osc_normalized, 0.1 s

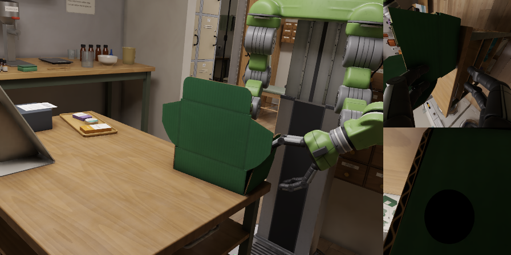R 629 -81 895, 83 -2 -56, -10 98 -17, 4, tips 19 -14 145, 18 5 145, -18 0 144, -18 -19 146. L 601 199 950, 24 -74 -62, -8 62 -78, 74, tips 18 47 147, 18 -43 147, -18 -45 147, -18 45 147. Base. Camera 1355 527 1277, -74 -61 -30, -65 75 9

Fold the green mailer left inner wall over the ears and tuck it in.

[0.000, 0.000, 0.000, 0.000, 0.000, 0.000, 1.00, 0.000, 0.000, 0.000, 0.000, 0.000, 0.000, 0.000, 0.000, 0.000, 0.000, 0.000, 0.000, 0.007, -0.054, 0.015, 0.028, 0.006, 0.007, -0.11, 0.000, -0.009, 0.000, 0.000, 0.000, 0.000, 0.000, 0.000, 0.000, 0.000, 0.000, 0.000, 0.000, 0.000, 0.000]
